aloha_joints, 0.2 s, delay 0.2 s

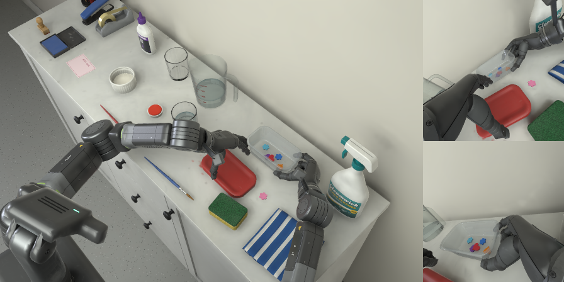R joints 70 21 -50 62 -98 40 -142, 710 -24 882, 0 85 -53, 100 0 0, 49, tips 15 2 124, 16 87 125, 6 45 63, -10 43 56, -22 42 50. L joints 80 28 -56 102 48 -92 59, 572 75 928, 0 -14 -99, -100 3 0, 96, tips 15 15 121, 21 -109 123, 4 -110 124, -12 -110 120, -28 -107 100. Torso joints 195. Camera 140 -426 1966, 35 47 -81, 74 -67 -7
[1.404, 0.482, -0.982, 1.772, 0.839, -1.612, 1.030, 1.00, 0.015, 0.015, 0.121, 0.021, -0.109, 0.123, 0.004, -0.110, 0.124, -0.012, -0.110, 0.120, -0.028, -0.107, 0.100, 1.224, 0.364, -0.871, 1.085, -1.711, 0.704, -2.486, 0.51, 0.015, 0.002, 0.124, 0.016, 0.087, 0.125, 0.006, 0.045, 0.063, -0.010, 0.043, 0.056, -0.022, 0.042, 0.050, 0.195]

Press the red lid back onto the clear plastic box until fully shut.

[1.397, 0.479, -0.982, 1.779, 0.826, -1.625, 1.066, 1.00, 0.015, 0.015, 0.121, 0.021, -0.109, 0.122, 0.004, -0.110, 0.124, -0.012, -0.110, 0.120, -0.028, -0.107, 0.100, 1.222, 0.364, -0.874, 1.082, -1.714, 0.704, -2.486, 0.35, 0.015, 0.025, 0.124, 0.017, 0.065, 0.124, 0.007, 0.044, 0.063, -0.010, 0.043, 0.056, -0.021, 0.041, 0.051, 0.194]
